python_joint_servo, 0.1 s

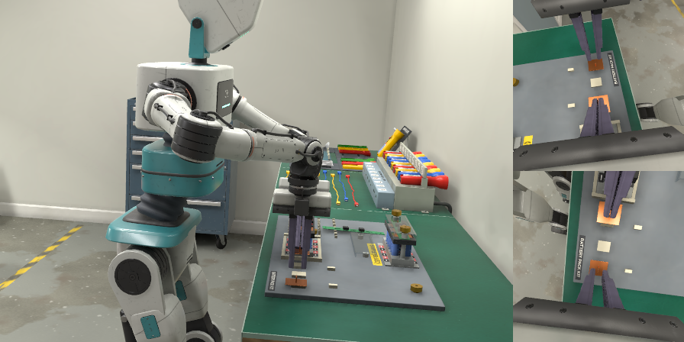R joints 78 64 -91 117 80 -82 -41, 392 -287 69, 0 0 -100, 100 8 0, 17. L joints 60 10 -78 98 63 -69 -3, 385 -146 70, 4 -50 -86, -100 -8 0, 2. Torso joints 382. Base. Camera 495 -1704 554, -14 97 -19, 99 16 5
right.servo_j([1.364, 1.124, -1.593, 2.041, 1.393, -1.428, -0.716])
right.gripper.move(0.017)
left.servo_j([1.049, 0.177, -1.368, 1.716, 1.098, -1.205, -0.049])
left.gripper.move(0.002)
torso.move(0.382)
base.move(0.000, 0.000, 0.000)

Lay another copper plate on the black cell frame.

right.servo_j([1.364, 1.123, -1.593, 2.041, 1.392, -1.428, -0.715])
left.servo_j([1.083, 0.247, -1.326, 1.872, 1.134, -1.281, 0.023])
left.gripper.move(0.000)
